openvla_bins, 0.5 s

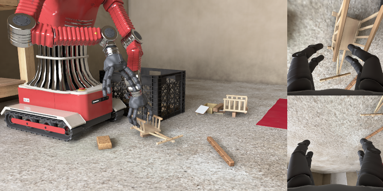R -85 -24 1141, 28 95 -16, 78 -13 61, 126, tips 18 -74 147, 18 74 147, -18 74 147, -18 -74 147. L -8 128 1430, 18 89 41, 74 -40 55, 63, tips 18 40 146, 18 -39 146, -18 -39 147, -18 38 146. Camera 511, -1 -98 -20

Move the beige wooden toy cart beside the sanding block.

128 128 128 128 128 128 255 128 128 128 128 128 128 128 128 128 128 128 128 125 113 122 128 129 128 134 128 128 128 128 128 128 128 128 128 128 128 128
